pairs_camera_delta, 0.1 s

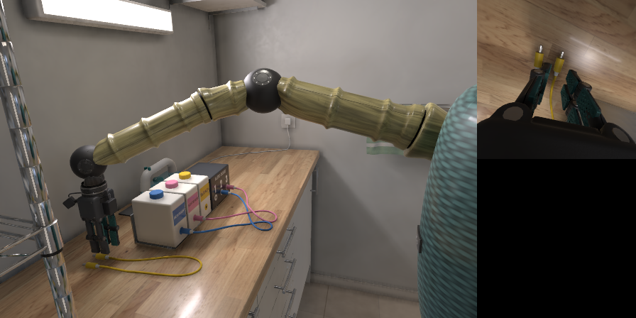R -365 229 863, 5 96 28, 26 -29 92, 30. Base. Camera 502, -5 -96 -29

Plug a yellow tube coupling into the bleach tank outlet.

position x=+0 y=+12 z=+5 rotation rx=-0.1 ry=-1.2 rz=-0.4 | base forward=+0 left=+0 turn_left=+0.0
